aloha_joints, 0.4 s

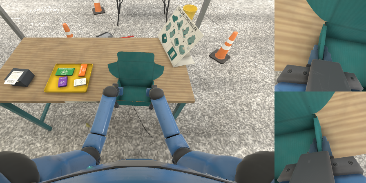R joints -17 7 91 -13 -62 22, 597 -106 835, 61 -2 -79, -5 -100 -1, 15. L joints -11 7 91 -4 -60 9, 609 130 835, 61 -5 -79, -6 -100 1, 17. Torso joints 697. Base. Head 0 57. Camera 98 0 1609, 54 0 -84, 0 -100 0
[-0.188, 0.124, 1.580, -0.078, -1.050, 0.151, 0.18, -0.291, 0.117, 1.589, -0.223, -1.088, 0.387, 0.16, 0.697, 0.000, 0.000, 0.000, -0.001, 1.002]

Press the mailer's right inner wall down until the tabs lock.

[-0.165, 0.119, 1.577, -0.077, -1.034, 0.126, 0.01, -0.268, 0.106, 1.596, -0.217, -1.075, 0.358, 0.00, 0.696, 0.000, 0.000, 0.000, -0.001, 1.001]
